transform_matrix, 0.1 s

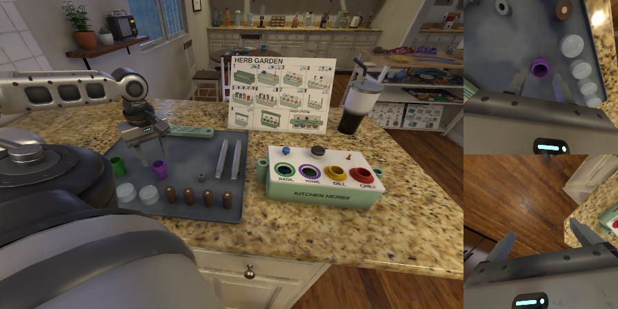R 380 -319 340, 0 0 -100, 0 100 0, 110. L 215 504 90, 0 0 -100, -100 10 0, 52. Base. Head 46 40. Camera 99 61 435, 53 55 -64, 72 -69 0
right matrix: -1.000 0.000 0.002 0.380 0.000 1.000 0.001 -0.319 -0.002 0.001 -1.000 0.340; gripper: 0.110
left matrix: -0.095 -0.995 0.000 0.215 -0.995 0.095 0.002 0.504 -0.002 0.000 -1.000 0.090; gripper: 0.052
base: 0.000 0.000 0.000
head: 0.804 0.698

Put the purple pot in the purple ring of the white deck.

left matrix: -0.095 -0.995 -0.001 0.216 -0.995 0.095 0.002 0.505 -0.002 0.001 -1.000 0.075
